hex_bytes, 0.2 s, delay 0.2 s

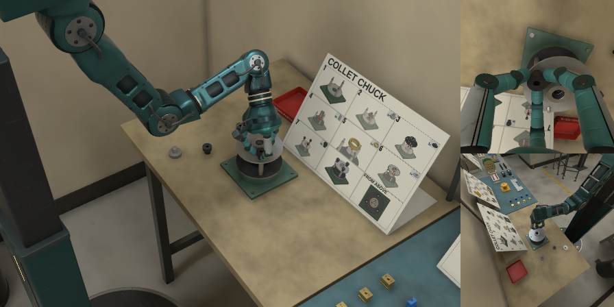R 67 1132 1161, 1 100 -1, -29 1 96, 22, tips 0 -20 152, 16 9 153, -18 10 152. Base. Camera 2101, -1 70 71, 100 1 0

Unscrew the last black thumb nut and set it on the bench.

8098038037FD80D364F3580080D7FB80080080080C7F97F5800800800
